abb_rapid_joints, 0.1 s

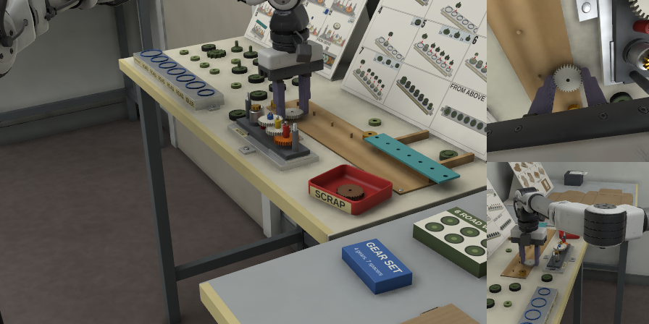R joints -65 94 94 98 86 85 42, 745 151 22, 0 0 -100, -96 -28 0, 39. Torso joints 567. Camera 479 -1053 508, 13 89 -43, 98 -17 -6
MoveAbsJ [-65.5,94.0,93.8,97.7,86.5,85.4,41.6], vmax, fine, tool0;
g_MoveTo 38.8;
Set_torso [567.3];

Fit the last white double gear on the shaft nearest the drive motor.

MoveAbsJ [-65.6,95.3,92.5,97.7,85.0,86.5,41.6], vmax, fine, tool0;
g_MoveTo 32.9;
